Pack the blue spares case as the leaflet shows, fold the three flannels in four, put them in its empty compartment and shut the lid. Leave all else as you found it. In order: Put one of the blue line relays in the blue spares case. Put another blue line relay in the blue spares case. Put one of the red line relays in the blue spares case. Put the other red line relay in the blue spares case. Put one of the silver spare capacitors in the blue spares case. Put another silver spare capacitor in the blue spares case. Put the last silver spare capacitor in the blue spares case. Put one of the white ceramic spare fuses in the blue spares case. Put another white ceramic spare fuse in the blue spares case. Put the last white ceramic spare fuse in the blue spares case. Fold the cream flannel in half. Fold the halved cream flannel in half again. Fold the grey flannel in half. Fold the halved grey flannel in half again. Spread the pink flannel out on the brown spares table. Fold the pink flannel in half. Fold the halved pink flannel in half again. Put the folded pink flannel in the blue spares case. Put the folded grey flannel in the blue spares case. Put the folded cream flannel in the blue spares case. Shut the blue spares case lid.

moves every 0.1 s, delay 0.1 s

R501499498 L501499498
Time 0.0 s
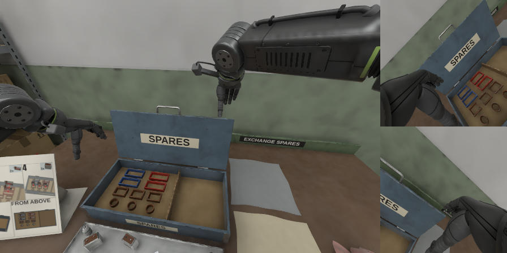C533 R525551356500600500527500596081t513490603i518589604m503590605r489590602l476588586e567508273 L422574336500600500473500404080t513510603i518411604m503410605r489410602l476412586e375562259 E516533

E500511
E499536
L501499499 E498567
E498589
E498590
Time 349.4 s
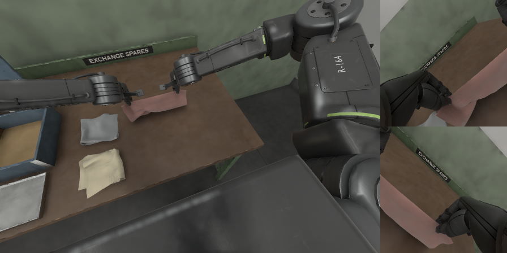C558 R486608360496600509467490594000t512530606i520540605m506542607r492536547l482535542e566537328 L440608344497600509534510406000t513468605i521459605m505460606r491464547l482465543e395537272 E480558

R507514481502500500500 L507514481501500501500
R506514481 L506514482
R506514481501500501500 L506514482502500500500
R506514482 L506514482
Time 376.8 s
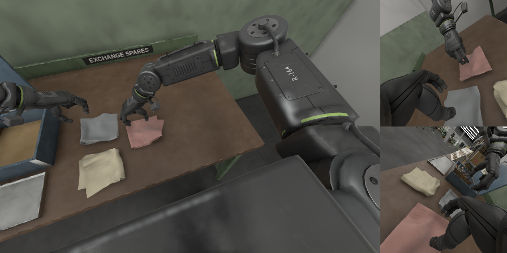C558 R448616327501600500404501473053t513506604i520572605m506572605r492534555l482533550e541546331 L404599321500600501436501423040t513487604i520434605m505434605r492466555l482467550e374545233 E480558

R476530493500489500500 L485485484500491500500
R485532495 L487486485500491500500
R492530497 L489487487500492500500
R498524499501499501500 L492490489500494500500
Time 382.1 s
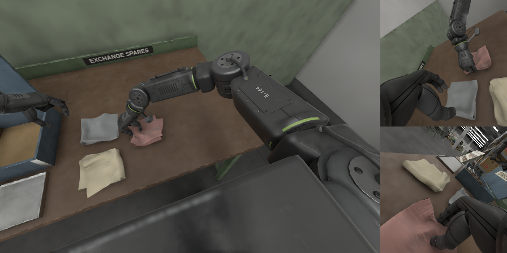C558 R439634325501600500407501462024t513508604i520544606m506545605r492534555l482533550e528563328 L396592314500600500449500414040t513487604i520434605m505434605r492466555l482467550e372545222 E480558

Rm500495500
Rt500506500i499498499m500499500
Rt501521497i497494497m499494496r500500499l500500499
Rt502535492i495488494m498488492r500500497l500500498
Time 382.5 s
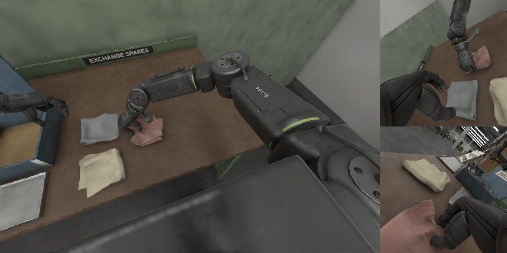C558 R439634325501600500407501462018t513508604i520538604m506540605r492534555l482533550e528563328 L396592314500600500449500414040t513487604i520434605m505434605r492466555l482467550e372545222 E480558

Rt504543486i495486492m497484490
Ri495489493m498487492l500500498
Rt504534486r500500498l500500498
Rt504534485m498488492r500500498
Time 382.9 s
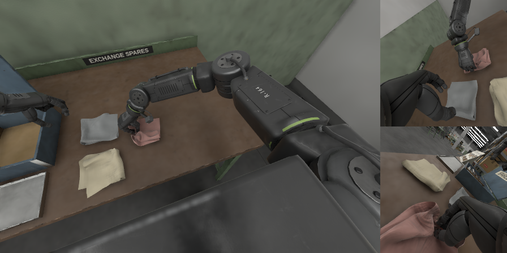C558 R439634325501600500407501462001t513521603i518535603m505534602r492534553l482533548e528563328 L396592314500600500449500414040t513487604i520434605m505434605r492466555l482467550e372545222 E480558

Rt504535484r500500498l501500498
Rm498487491r500500498
Rt504535484r500500498l500501498
Rr500500498l500500498
Rr500501498l500500498
Rt504536484l500501499
Rl500501499
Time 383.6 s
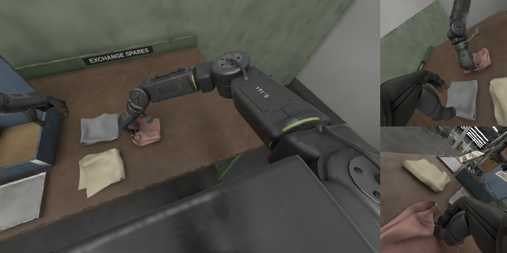C558 R439634325501600500407501462000t513522604i519535603m505535603r492535548l482534543e528563328 L396592314500600500449500414040t513487604i520434605m505434605r492466555l482467550e372545222 E480558

Rr499501499
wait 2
R501497499r500501499
R502494499
R503488499
R504482500
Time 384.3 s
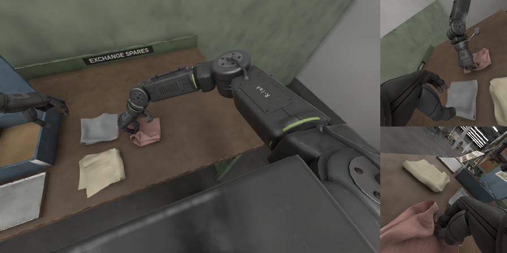C558 R439633325501600500407501462000t513522604i519536603m505535604r491536547l482535543e528563327 L396592314500600500449500414040t513487604i520434605m505434605r492466555l482467550e373545222 E480558

R505476500500499501500
R506472500
R506470500
R506470500e508482503
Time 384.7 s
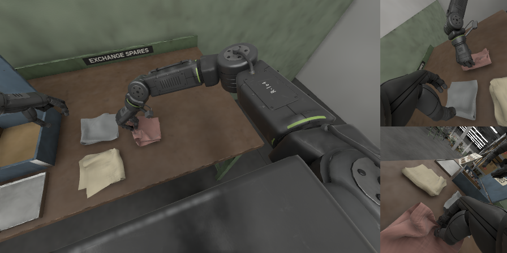C558 R441624325500600500408500462000t513523604i519536603m505535604r491536547l482535543e532558329 L396592314500600500449500414040t513487604i520434605m505434605r492466555l482467550e373545221 E480558

R505470500e506482503
R505470501499501500500e506481502 Le500500501
R505470501499502500500
R505469501
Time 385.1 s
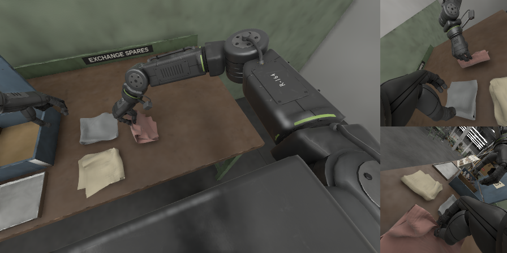C558 R442615326500600500407500462000t513523604i519536603m505535604r491536547l482535543e534552330 L396592314500600500449500414040t513487604i520434605m505434605r492466555l482467550e373545221 E480558

R506470500500502500500 L502500499
R506470501
R506470501500502500500
R505471501
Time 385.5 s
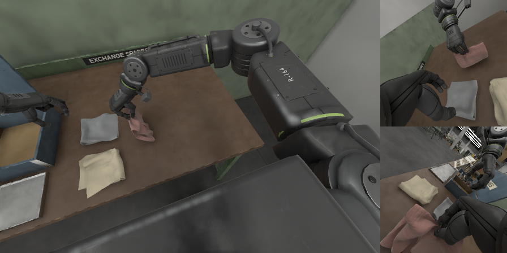C558 R443606326500600500407500464000t513523604i519536603m505535604r491536547l482535543e536547330 L396593314500600500449500414040t513487604i520434605m505434605r492466555l482467550e373545221 E480558

R505473501
R505477500500501500500e505485499
R504482500e503488499
R503486500500501500500
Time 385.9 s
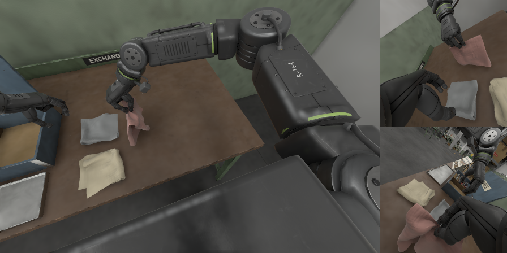C558 R445598326500600500406500465000t513523604i519536603m505535604r491536547l482535543e539543330 L396592314500600500449500414040t513487604i520434605m505434605r492466555l482467550e373545221 E480558

hold
hold
hold
R501499499
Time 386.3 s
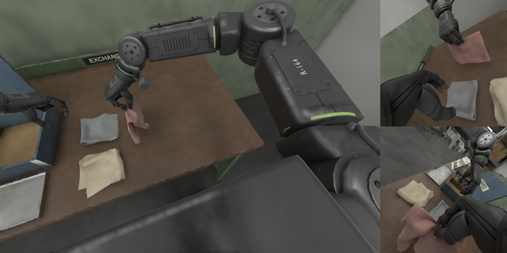C558 R445595327500600499406500466000t513523604i519536603m505535604r491536547l482535543e539540330 L396592314500600500449500414040t513487604i520434605m505434605r492466555l482467550e373545221 E480558

hold
hold
hold
hold
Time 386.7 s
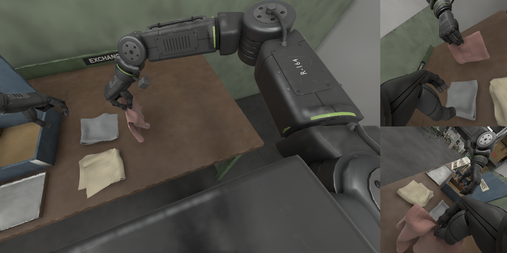C558 R445595327500600499406500466000t513523604i519536603m505535604r491536547l482535543e539540330 L396592314500600500449500414040t513487604i520434605m505434605r492466555l482467550e373545221 E480558

hold
hold
hold
hold
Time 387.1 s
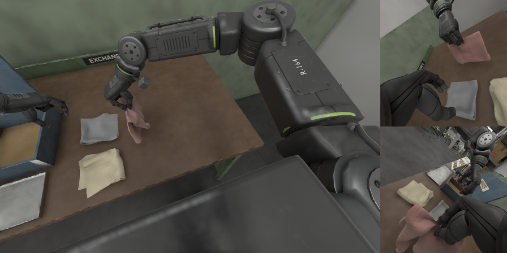C558 R445595327500600499406500466000t513523604i519536603m505535604r491536547l482535543e539540330 L396592314500600500449500414040t513487604i520434605m505434605r492466555l482467550e373545221 E480558

hold
hold
hold
hold
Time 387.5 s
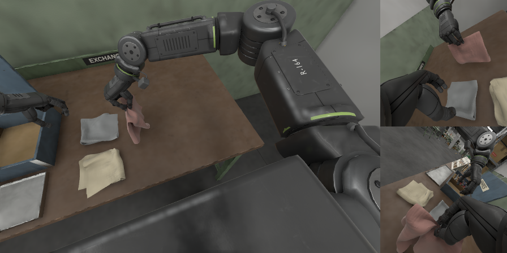C558 R445595327500600499406500466000t513523604i519536603m505535604r491536547l482535543e539540330 L396592314500600500449500414040t513487604i520434605m505434605r492466555l482467550e373545221 E480558

hold
hold
hold
hold
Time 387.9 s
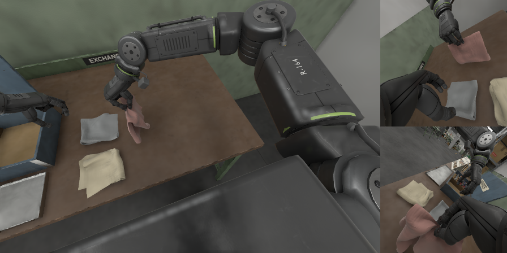C558 R445595327500600499406500466000t513523604i519536603m505535604r491536547l482535543e539540330 L396592314500600500449500414040t513487604i520434605m505434605r492466555l482467550e373545221 E480558

hold
R502496499500503500500
R502493499500506500500
R502489499500510500500
R502486499500514500500
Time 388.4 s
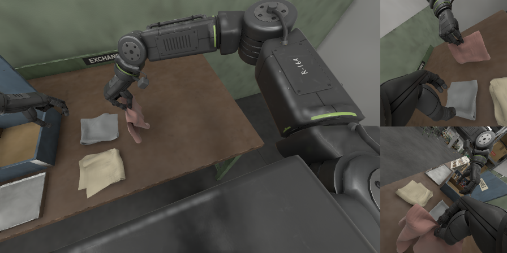C558 R445594327500600499405500468000t513523604i519536603m505535604r491536547l482535543e539539330 L396592314500600500449500414040t513487604i520434605m505434605r492466555l482467550e373545221 E480558

R502482500500517501500
R502480500500519501500
R503479500500520500500
R502479499500521500500e500466490
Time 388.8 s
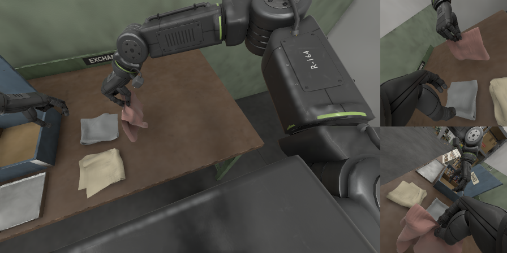C558 R445590327500600499401500485000t513523604i519536603m505535604r491536547l482535543e541532329 L396592314500600500449500414040t513487604i520434605m505434605r492466555l482467550e373545221 E480558

R502480499500521500500e498465488
R502482499500521500500
R502486499500521500500
R502489499500521499500
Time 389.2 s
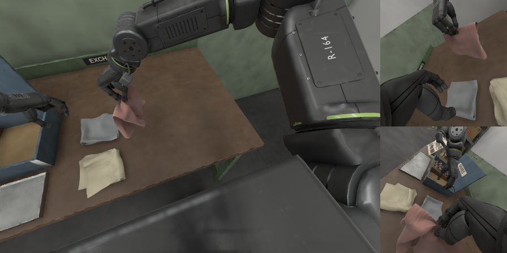C558 R445583327500600499400500509000t512523604i519536603m505535604r491536547l482535543e541521325 L396593314500600500449500414040t513487604i520434605m505434605r492466555l482467550e373545221 E480558

R502492499500521499500
R502493500500521499500
R503494500499521499500e490478486
R503494500499520499500e490481486
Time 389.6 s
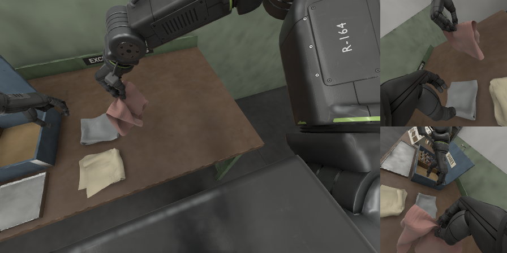C558 R446580327500600499405501532000t512523604i519536603m505535604r491536547l482535543e539512321 L396593314500600500449500414040t513487604i520434605m505434605r492466555l482467550e373545221 E480558

R503494500499520499500e491487490
R503494500500521499500e493495495
R503494500500521499500e494501500
R503495500500521499500e494504501
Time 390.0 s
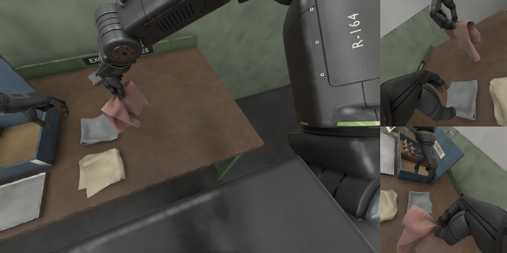C558 R446579327501600498415502553000t512523604i519536603m505535604r491536547l482535543e537507317 L396592314500600500449500414040t513487604i520434605m505434605r492466555l482467550e373545222 E480558

R502496500499521499500
R502496500499521500500
R502496499499521500500
R503496499500521499500
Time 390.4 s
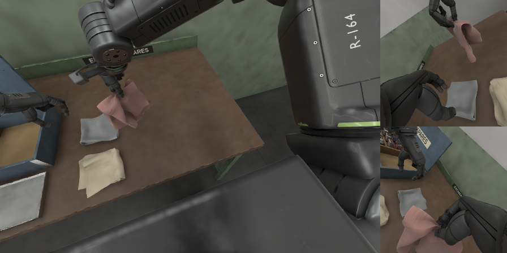C558 R447577327501600496433504574000t511523604i519535603m505535604r491536547l482535543e533507316 L396592314500600500449500414040t513487604i520434605m505434605r492466555l482467550e373545221 E480558

R503496499500521499500
R503495500500520499500
R502496500499518499500
R502496500499516499500
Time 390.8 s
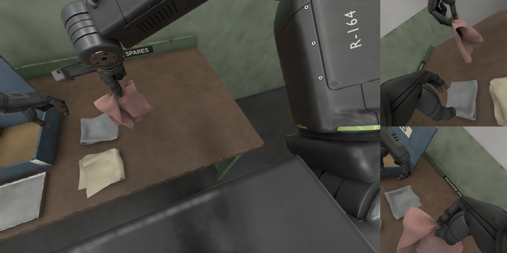C558 R447576327501600496452504588000t511523604i519535603m505535604r491536547l482535543e529504313 L396592314500600500449500414040t513487604i520434605m505434605r492466555l482467550e373545222 E480558

R502497500499513499500
R502498500500510500500
hold
R502499499
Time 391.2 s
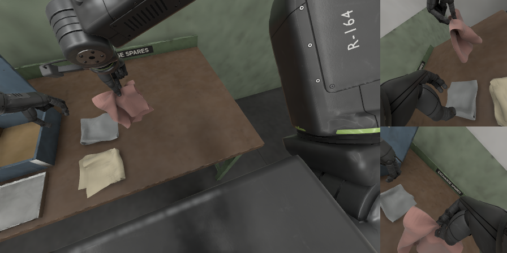C558 R447575327502600494464506593000t511523604i519535603m505535604r491536547l482535543e527504312 L396592314500600500449500414040t513487604i520434605m505434605r492466555l482467550e373545222 E480558

hold
hold
hold
B500502500
B501507500
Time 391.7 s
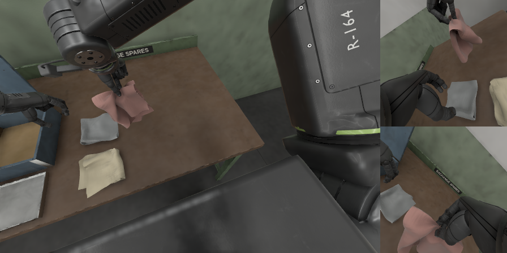C558 R447575327501600495466505594000t511523604i519535603m505535604r491536547l482535543e527504312 L396592314500600500449500414040t513487604i520434605m505434605r492466555l482467550e373545222 E480558

B501514500
B502522500
B502530500
B503537500
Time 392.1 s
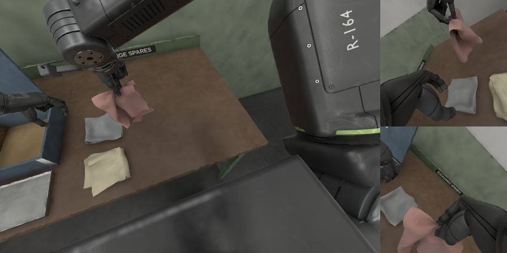C558 R447575327501600495466505594000t511523604i519535603m505535604r491536547l482535543e527504312 L396592314500600500449500414040t513487604i520434605m505434605r492466555l482467550e373545222 E480558

B504543500
B505549500
B505554500
B505558500
